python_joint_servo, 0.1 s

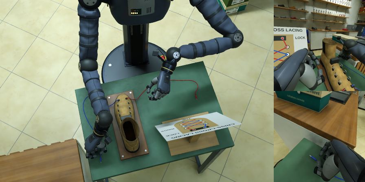R joints 39 12 -17 68 -9 -79 95, 705 -288 14, 38 22 -90, 26 -96 -12, 6, tips 17 32 106, 18 62 107, 7 43 74, -10 40 66, -22 39 60. L joints 52 39 -76 126 4 -55 110, 494 -25 159, 24 -69 -68, -96 -6 -27, 5, tips 18 -33 106, 18 -62 107, 6 -44 74, -10 -40 66, -21 -39 60. Torso joints 703. Base. Camera 1085 -153 1589, -40 5 -92, 14 99 -1
right.servo_j([0.683, 0.205, -0.302, 1.182, -0.163, -1.387, 1.660])
right.gripper.move(0.006)
right.move_thumb(0.017, 0.032, 0.106)
right.move_index(0.018, 0.062, 0.107)
right.move_middle(0.007, 0.043, 0.074)
right.move_ring(-0.010, 0.040, 0.066)
right.move_little(-0.022, 0.039, 0.060)
left.servo_j([0.916, 0.681, -1.332, 2.194, 0.071, -0.957, 1.927])
left.gripper.move(0.005)
left.move_thumb(0.018, -0.033, 0.106)
left.move_index(0.018, -0.062, 0.107)
left.move_middle(0.006, -0.044, 0.074)
left.move_ring(-0.010, -0.040, 0.066)
left.move_little(-0.021, -0.039, 0.060)
torso.move(0.703)
base.move(0.000, 0.000, 0.000)

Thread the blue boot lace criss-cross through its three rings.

right.servo_j([0.701, 0.193, -0.307, 1.122, -0.169, -1.347, 1.671])
right.move_thumb(0.018, 0.032, 0.106)
right.move_middle(0.006, 0.043, 0.075)
right.move_little(-0.021, 0.039, 0.060)
left.servo_j([0.917, 0.680, -1.332, 2.195, 0.072, -0.958, 1.926])
left.move_thumb(0.018, -0.032, 0.106)
left.move_index(0.018, -0.061, 0.107)
base.move(0.000, 0.000, 0.001)
